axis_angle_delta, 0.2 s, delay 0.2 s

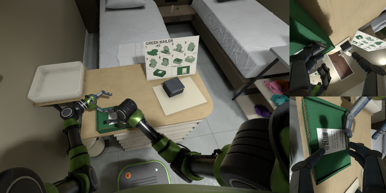R 450 93 115, 58 32 -75, 79 1 61, 58, tips 0 -41 146, 12 33 147, -12 34 147. L 552 136 126, 18 -83 -53, 80 -19 57, 76, tips 0 45 145, 12 -53 147, -12 -44 147. Base. Head -10 58. Camera 101 -11 863, 52 -9 -85, -17 -98 0

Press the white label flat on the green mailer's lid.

right position: 0.1 -8.1 3.4; rotation: 0.31 -0.92 -0.23 0.9; gripper: 5.3; thumb: 0.0 0.6 0.0; index: 0.0 0.0 0.0; middle: 0.0 0.0 0.0
left position: -1.7 6.2 3.2; rotation: -0.18 -0.97 -0.18 0.4; gripper: 7.3; thumb: 0.0 0.0 0.0; index: 0.0 0.7 0.0; middle: 0.0 0.0 0.0
base: 0.0 0.0 0.0
head: 0.1 0.0
